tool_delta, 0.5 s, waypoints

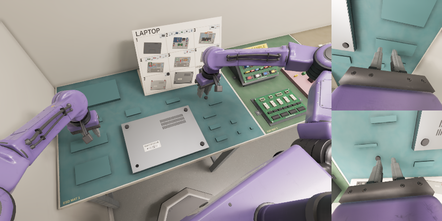R 191 653 520, -1 100 0, -90 -1 -44, 27. L -270 639 296, 0 100 0, -95 0 -32, 26. Base. Camera 712, 2 84 54, 100 -2 0

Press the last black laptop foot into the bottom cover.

R500469523501500513500 L500500500 B500500500
